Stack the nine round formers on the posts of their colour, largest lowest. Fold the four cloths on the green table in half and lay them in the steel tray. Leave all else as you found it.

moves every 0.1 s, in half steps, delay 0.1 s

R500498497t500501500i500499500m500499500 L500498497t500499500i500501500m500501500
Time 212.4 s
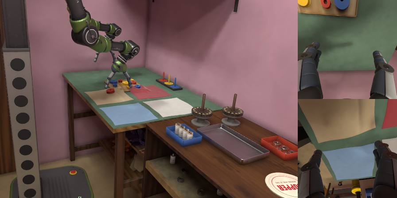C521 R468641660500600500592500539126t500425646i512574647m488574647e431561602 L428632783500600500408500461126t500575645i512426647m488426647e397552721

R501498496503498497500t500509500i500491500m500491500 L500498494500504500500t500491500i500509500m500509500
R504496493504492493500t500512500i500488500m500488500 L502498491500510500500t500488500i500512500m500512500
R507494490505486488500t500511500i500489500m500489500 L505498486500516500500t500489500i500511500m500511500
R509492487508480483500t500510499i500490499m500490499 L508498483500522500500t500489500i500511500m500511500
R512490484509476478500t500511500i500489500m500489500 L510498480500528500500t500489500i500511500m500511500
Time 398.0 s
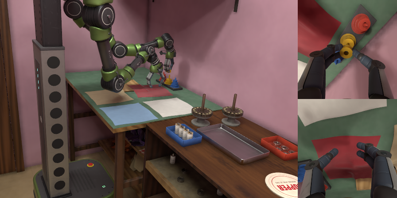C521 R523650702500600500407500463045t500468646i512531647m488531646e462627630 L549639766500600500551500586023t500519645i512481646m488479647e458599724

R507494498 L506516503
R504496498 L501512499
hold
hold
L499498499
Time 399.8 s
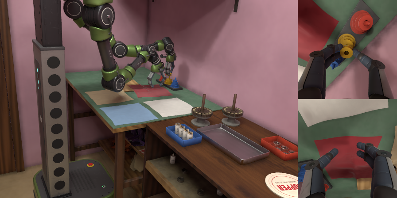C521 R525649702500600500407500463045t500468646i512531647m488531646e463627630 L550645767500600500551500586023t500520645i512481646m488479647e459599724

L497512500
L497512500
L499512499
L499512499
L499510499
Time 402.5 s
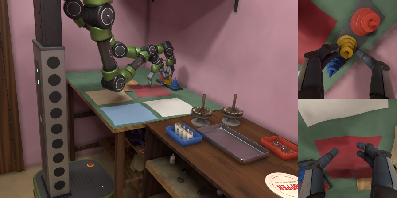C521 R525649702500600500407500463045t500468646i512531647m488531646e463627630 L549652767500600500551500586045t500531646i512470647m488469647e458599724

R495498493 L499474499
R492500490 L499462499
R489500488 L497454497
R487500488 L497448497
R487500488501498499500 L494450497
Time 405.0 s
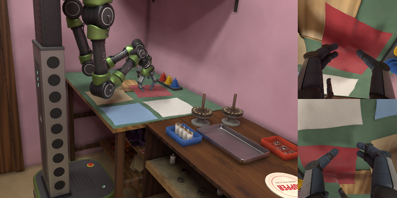C521 R510652688501600500411501454045t500468646i512531647m488531646e450631613 L505647734500600500579500561045t500531646i512469647m488469647e413629706

R479504481499496501500 L432520444499512501500
R482502484 L439518451500510500500
R484502485500498500500 L447514458500508500500
R487502488500498500500 L456512466500506500500
R488502489 L463508469499506501500
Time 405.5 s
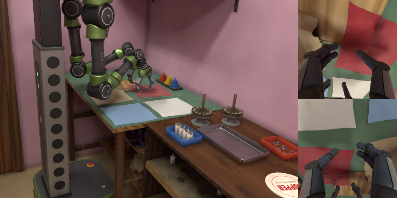C521 R505653684500600500413500452045t500468646i512531647m488531646e447631608 L490652721500600500585500553045t500531646i512469647m488469647e396631703

R491502492500498500500 L472508477
R493502493 L481504483500504500500
L485504489500502500500
hold
hold
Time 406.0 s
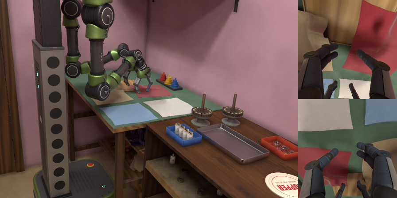C521 R504654682500600500413500451045t500468646i512531647m488531646e446631606 L484653717500600500586500550045t500531646i512469647m488469647e389631702

hold
hold
B497501500
B486504499
B472508499
B459511498
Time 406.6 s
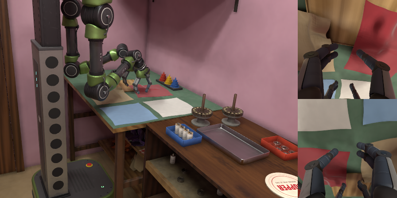C521 R501654681500600500413500451045t500468646i512531647m488531646e443631605 L481654716499600500586501550045t500531646i512469647m488469647e387631701

B449514498
B443516497
B443516498
B447515498
B455513498
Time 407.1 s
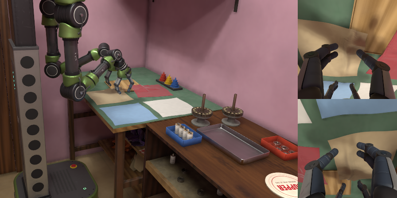C521 R472653673501600500413501451045t500468646i512531647m488531646e417631598 L452653707500600500587500550045t500531646i512469647m488469647e361631695

B467510498
B481505499
hold
hold
R506502500
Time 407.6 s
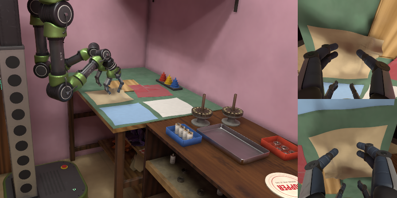C521 R460653670501600500412501452045t500468646i512531647m488531646e401631594 L440653704500600500587500549045t500531646i512469647m488469647e346631691

hold
hold
L494496497
hold
hold
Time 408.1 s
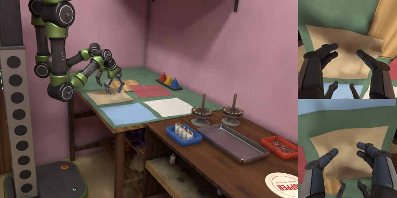C521 R460653670500600500412500452045t500468646i512531647m488531646e401631594 L440653704500600500587500549045t500531646i512469647m488469647e346631691

hold
R499504499 L499504499
R497508497 L497508500
R497516497 L497516500
R499520499 L497522500
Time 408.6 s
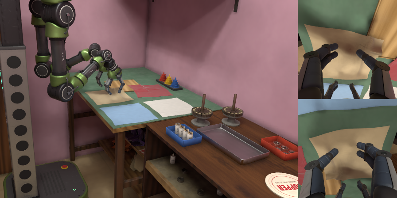C521 R460654670500600500412500452045t500468646i512531647m488531646e401631594 L441654704500600500587500549045t500531646i512469647m488469647e346631691

R500526500500498500500 L499528499
R500528500 L500530500
R499530499 L500528500
R499528499 L500526500
R499522499 L499524499
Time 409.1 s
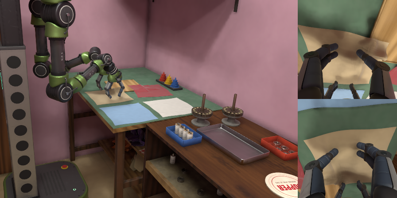C521 R460660670500600500413500451045t500468646i512531647m488531646e400631593 L441660705500600500587500549045t500531646i512469647m488469647e344631691

R499518499 L499520499
R499514499 L499514499
R499510499 L497510500
hold
hold
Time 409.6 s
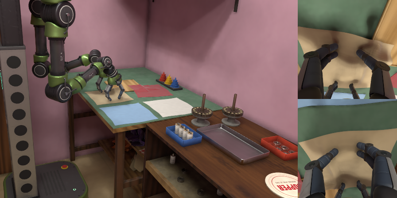C521 R460664670500600500413500451045t500468646i512531647m488531646e399631591 L441664705500600500587500549045t500531646i512469647m488469647e343631691

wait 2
R499502501 L500502500
R499504501 L500504500
R500506500 L499506499
R499506499 L499506499
R499508499 L499508499
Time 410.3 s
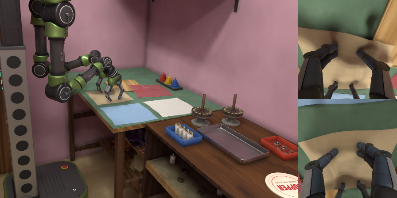C521 R460665670500600500413500451045t500468646i512531647m488531646e399631591 L441665705500600500587500549046t500531646i512469647m488469647e342631691

hold
R499506499
L499506499
L499504499m500500501
Rm500500501
hold
Ri500499501
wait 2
R499506499500500500500t500505500i500495500m500495500 Lt500495500i500505500m500505500
L500506500
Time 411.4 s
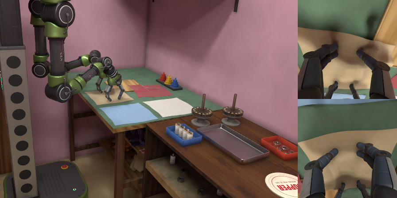C521 R460665670500600500413500451045t500468646i512530647m488530647e399631591 L441665705500600500587500549045t500531646i512470646m488470647e343631691

Rt500505500i500495500m500495500 Lt500495500
R500504500t500505500i500495500m500495500 Lt500495500i500505500m500505500
Rt500505500i500495500m500495500 Lt500495500i500505500m500505500
Rt500505500i500495500m500495500 Lt500495500m500505500
R500506500t500505500i500495500m500495500 L500504500t500495500i500505500m500505500
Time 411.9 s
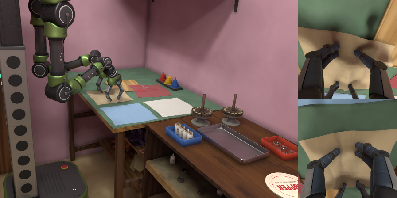C521 R460665670500600500413500451035t500474646i512527647m488525647e399631591 L441665705500600500587501549035t500524646i512473647m488472647e343631691

Rt500506500i500495500m500494500 Lt500495500i500505500m500505500
Rt500506500i500494500 L499506499t500494500i500505500m500505500
Rt500506500i500494500m500494500 Lt500494500i500505500m500505500
Rt500506500i500494500m500494500 Lt500494500i500505500m500506500
Rt500506500i500494500m500494500 Lt500493499i500506500m500506500
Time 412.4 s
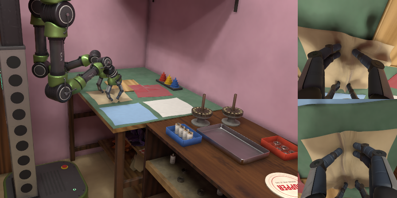C521 R460665670500600500413500451025t500479646i512522647m488521647e399631591 L441665705500600500587500549027t500520646i512477647m488476647e343631691

Rt500506499i500494499m500494499 Lt500492499i500506500m500506500
R500506497t500507499i500494499m500493499 Lt500492499i500506500m500506500
Ri500494500m500494500 Lt500493500i500506500m500506500
Rt500505500i500495500m500495500 L500506500t500494500i500503500m500506500
Rt500505500i500495500m500495500 Lt500493499i500501499m500506499
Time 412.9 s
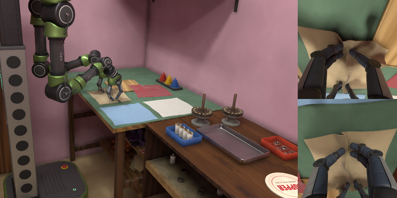C521 R461665670500600500413501451010t500487645i512514647m488513647e399631591 L441665704500600500587500549013t500512646i512482647m488484647e343631691

Rt500505500i500494500m500494500 Lt500493499m500506499
Rt500501500i500494500m500494500 Lt500493499m500506499
R497506497i500494500m500493500 Lt500493499m500505500
Ri500493499m500495499 Lm500505500
Ri500493499m500498499 Lt500498499m500506500
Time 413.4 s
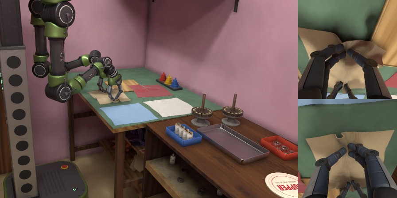C521 R461664670500600500413500451003t500489646i512510648m488509648e399631591 L441665705500600500587500549004t500507647i512483646m488490647e343631691

Ri500492499 Lm500507499
Rt500504498i500496498m500496498 L496506499t500495498m500503499
Rt500507497i500494497m500494498 Lt500491496i500503499m500505497
Rt500510496i500493496m500492497 Lt500488495i500505499m500507497
Lt500488495m500507497
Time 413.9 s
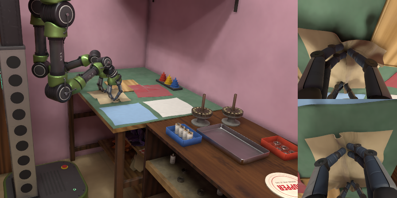C521 R460664670500600500413500451002t500488646i512507648m488507647e399631591 L441664705501600500587500549004t500508647i512483646m488492648e343631691

hold
Li500502499
hold
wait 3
Rt500511495i500491496m500491496 Lt500489495i500503499m500510496
Rt500517492i500486494m500486494 Lt500483491i500508497m500515493
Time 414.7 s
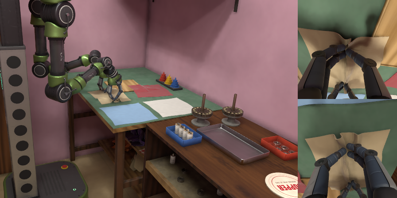C521 R460665670500600500413501451000t500489646i512506647m488506647e399631591 L441665705500600500587500549000t500504646i512487645m488491647e343631691

Rt500521489i500483492m500483492 Lt500479488i500511496m500519492
Rt500521489 Lm500519491
Ri500484492m500484492
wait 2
R498500496 L496502499
R498494496 L496496499
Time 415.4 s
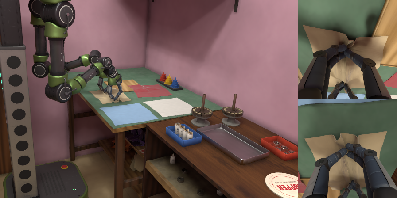C521 R461665670500600500413501451000t500491645i512504646m488505646e399631591 L441664705500600500587500549000t500500644i512490644m488491647e343631691

R498486496 L496488499
R497480497 L497480500i500508497m500517492
R499474499 L497474500
R499472499 L499472499
R499472499 L499472499
